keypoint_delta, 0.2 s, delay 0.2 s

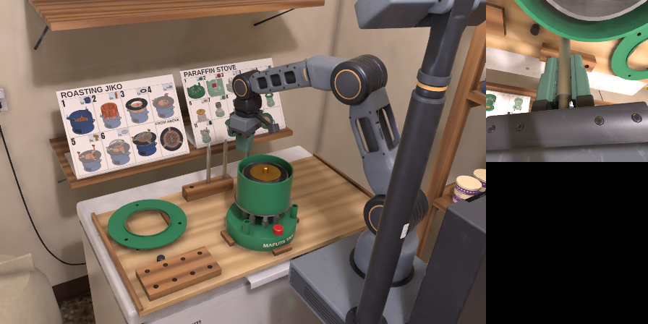R 39 670 1208, -2 100 0, -53 -1 -85, 12. Base. Camera 925, 3 52 86, 100 -5 0

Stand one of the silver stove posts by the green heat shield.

R505511496490500491503500511 B500500500
